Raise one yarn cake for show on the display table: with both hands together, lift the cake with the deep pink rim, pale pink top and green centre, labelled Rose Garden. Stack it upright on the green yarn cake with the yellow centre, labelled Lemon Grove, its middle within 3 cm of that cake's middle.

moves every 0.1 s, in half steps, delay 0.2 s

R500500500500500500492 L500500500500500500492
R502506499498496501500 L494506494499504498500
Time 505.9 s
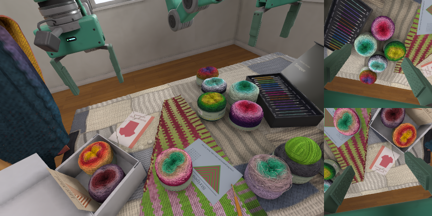C541 R454547331500600500404500472104e419520412 L578551374500600500404500472104e535524451

R503516496495490503482 L483514486497512495482
R504528495492484507500 L472526479495522491500
R505536493489478509475 L463536470491528489472
R508542489485474511500 L459540463490532487500
R508546489485472511481 L456542463489534485476
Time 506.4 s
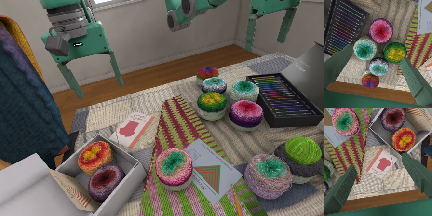C541 R454551331497600496407496464088e420523413 L574555371504600497402504483093e533528451

R509544491484474509500 L455540461491536484500
R509544491484474509485 L453542462492536486483
R509544488485472511500 L453542462490534487500
R509544488485472511484 L455542461489534485484
R510542490485472511500 L452540460489534485500
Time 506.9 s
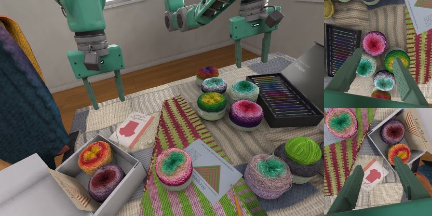C541 R457563328491598481419481444056e421536417 L562566361515598486402517514056e526542451

R510542490485474511483 L452540460490534487484
R510544490484474509500e492532527 L452540460490536487500
R510544490484472509484e491532528 L453540462489536485484e488520507
R510544490485472511500 L452540463489534485500
R510540490485472511484 L452540460489534485484
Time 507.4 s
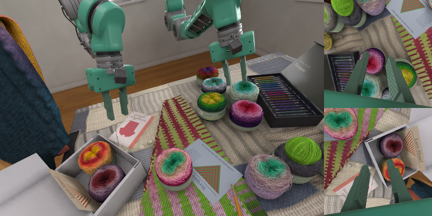C541 R459574325489593465437466430032e421546422 L550577351520594472414531541032e520553454

R512542489485472511500 L452540460489536485500
R512542489484472509500 L450540459489536485500
R512544489484474509500 L451540461490534487500
R510542490484474509500 L451540461490534487500
R513542490485472511500 L451538461489534485500
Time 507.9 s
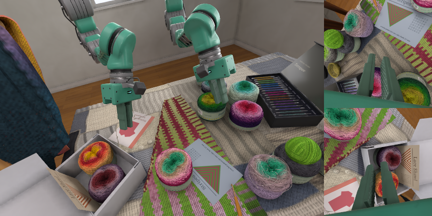C541 R462585322491586451460451422013e419555429 L537587340521588457436546562013e516559457

R513542490485472511500 L449540462489536485500
R514542492485472511500 L449540462489536485500
R514542492484472509500 L448538460490536487500
R513540490484474509500 L449538462490534487500
R513540490487476510500 L453536465490532487500
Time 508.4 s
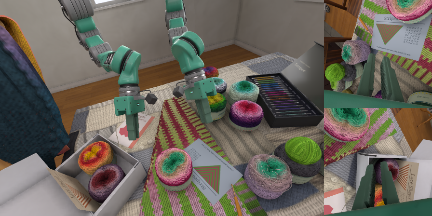C541 R466597320497578438486438423013e415563435 L524598330516581444465558574013e513564459

R511532491488478507500 L460532470491528489500
R509524495491484505500 L471522477493520492500
R503514498495490503500 L481512487495512496500
L493504495
hold
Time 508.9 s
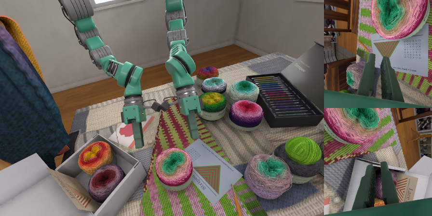C541 R468605318504572431504430428013e413568439 L513606323509576436489565575013e511567457

hold
R501502497 L502502499
R508514489 L508514489
R515530478 L514530476
R518552467 L511552466
R516566463e521494468 L505564463
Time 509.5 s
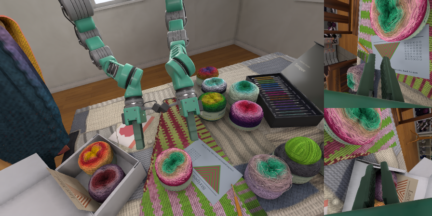C541 R469607317505571430505430429013e413568439 L513607321509575435490566575013e511567457

R512568468 L498568467
R510560474 L495560471
R509550479 L496550477
R506536483 L497536483
R509526488 L493526488
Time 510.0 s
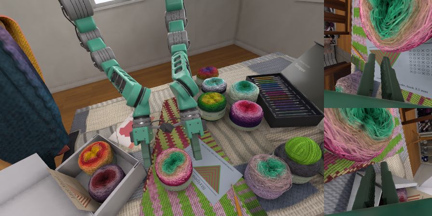C541 R473622308505572430505430429013e418568431 L514623313509576435490565575013e511566448

R512518493 L488518491
R515506498 L485508494
R514502501 L485502497
R517500502 L486500499
R520498503 L481498499
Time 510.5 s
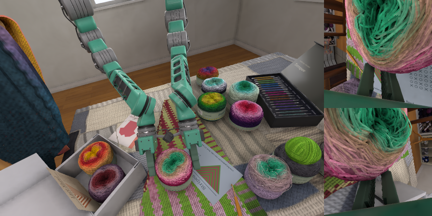C541 R475628305505571430505430429013e420568427 L512629309509575435490566575013e510565444

R518486504 L481486499
R517472509 L482472505
R513454523 L483454519
R507444542 L482444538
R503438563 L481436561
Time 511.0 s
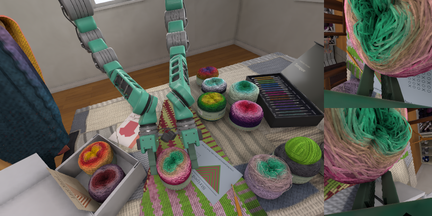C541 R477626306504572430504430429013e421567427 L511627310510576435490565575013e510565444

R502434577 L482430574
R500428582 L483424580
R498430582 L482426579
R497432577 L483428576
R499438572 L485434571
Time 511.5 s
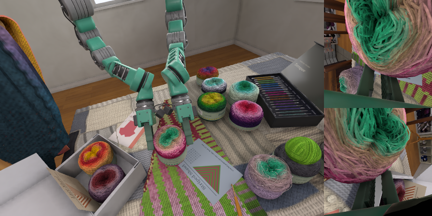C541 R476610322505571430504430429013e414569440 L509612325510576435490565575013e510570461

R500452557 L487448555
R502466540 L491460537
R502482520 L492478518
hold
hold
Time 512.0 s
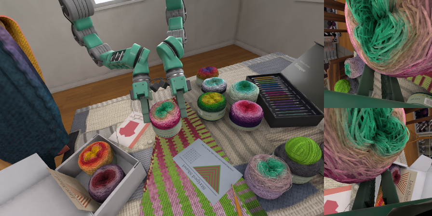C541 R475597338505571430504430429013e408568450 L507598342510576435490566575013e510571474

hold
L497494499
R506500503 L499494503
R518500511500496500500 L511494512498498501500
R532500521500494500500 L526496527499494503500
R549500534500490500500 L544496542501492502500
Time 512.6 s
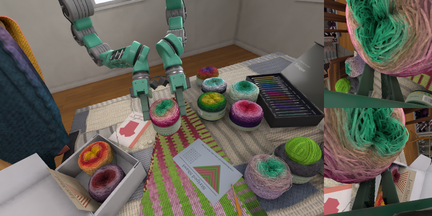C541 R475596339505571430505430429013e408568451 L507597342509576435490566575013e510571475

R566500543500488500500e508494502 L558496555500490500500
R576500549500486500500e512494500 L567496563500486500500
R580500553500484500500e516496500 L573498569498484501500
R584502556500484500500e520498498 L576498570498484501500
R584500556500484500500e521496497 L574496571500484500500
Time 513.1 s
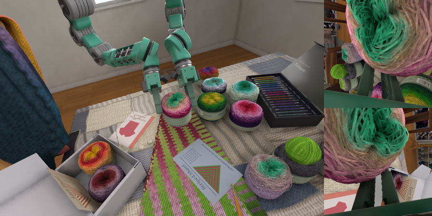C541 R488596348511571431511430430013e409567451 L519597354515576436484565574013e512571486

R584500556500484500500e524496498 L576494570500484500500
R584500556500484500500e528496496 L576496570498484501500
R585502558500482500500e530494497 L576496570498484501500e483504551
R584500556502484499500e516494500 L573496569500486500500e480512541
R576500549502486499500 L566496564500486500500
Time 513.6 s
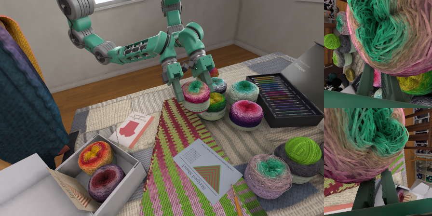C541 R509596362520571433521430432013e415566450 L539597372524575439473566570013e511571502

R566498543500488500500 L556496556500488500500
R551498533500490500500 L543496540500490500500
R533502523500492500500 L529496527
R518502511 L514496513498496501500
L503496505
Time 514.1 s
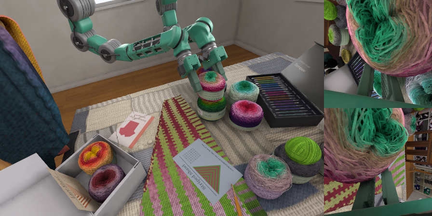C541 R527596374528571436528430435013e423565450 L555598387531575442466566567013e506572511

hold
hold
R502514499 L499510498
R501528497e500502500 L501524497e501518497
R501532497 L498528497
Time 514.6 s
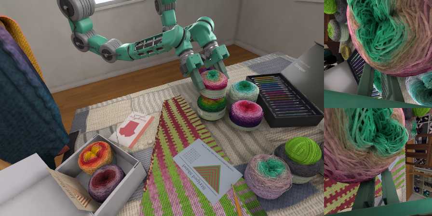C541 R529597375529571436530430435013e424565450 L557598389532575442464566566013e505572512

R499526498 L498522497
R502518499 L499514498
R502516499 L500512500
R502512499 L499508498
R500514500 L497508499
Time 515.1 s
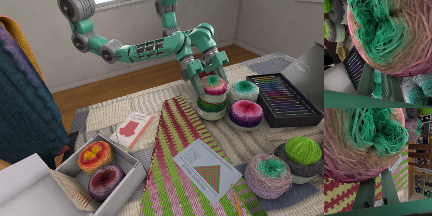C541 R529603375529571436530430435013e423566450 L558604389532575442464566566013e504575512

R500512500 L495506498
hold
hold
hold
R501502502
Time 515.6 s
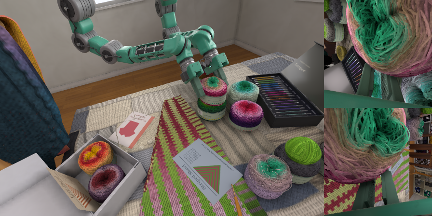C541 R529605375529571436529430435013e423566450 L558606389532575442464566566013e504575513

L497500499
R492502498 L504500503
R484502493 L511500508
R473502488 L522500515
R468494488500500500540 L527496519500500500540
R464474497500500500540 L522474527500500500540
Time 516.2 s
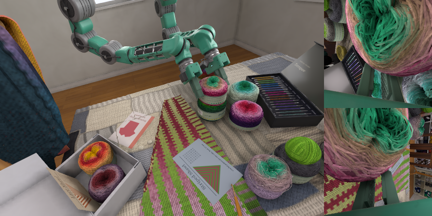C541 R528605374529571436530430435013e422566450 L559606390531575442464566566013e504575513

R464450509500500500540 L513448536502500499540
R465430524500500500540 L503426542500500500540
R467416530500500500540 L495416544500500500540
R470416533500500500540 L492418543500500500540
R473424529501502502540 L494424538500500500540
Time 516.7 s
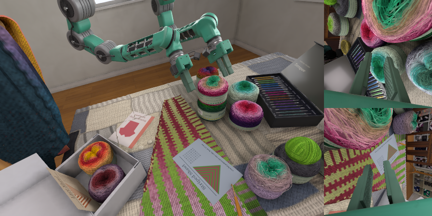C541 R518594376530571436530430435026e415566453 L563594399531575442464566566029e500572515

R479444521501502502540 L495444528502500499540
R487458514498500501540 L497460520502500499540
R493480508500500500540 L499480510500500500540
R497492504500500500538 L499492503500500500535
hold
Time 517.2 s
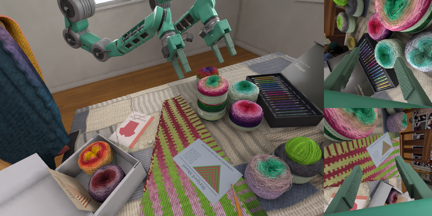C541 R513578382530571436530430435071e411563455 L562578407531575442465566567074e497568518

hold
hold
hold
hold
hold
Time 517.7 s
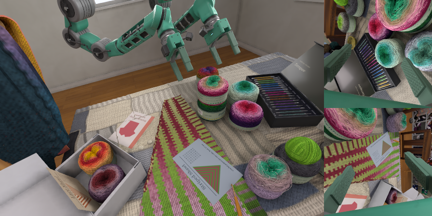C541 R513578382529571436530430435104e411563455 L561578407531575442465566567104e497568517

hold
hold
hold
hold
hold
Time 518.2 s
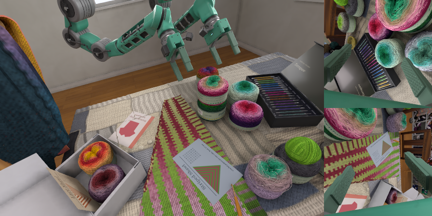C541 R513578382529571436530430435104e411563455 L562578407531575442465566567104e497568517

hold
hold
hold
hold
hold
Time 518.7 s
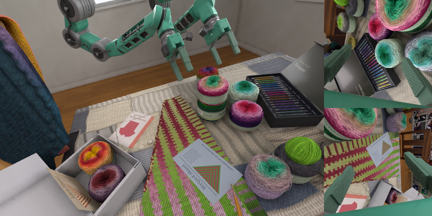C541 R513578382529571436530430435104e411563455 L562578407531575442465566567104e497568517

done
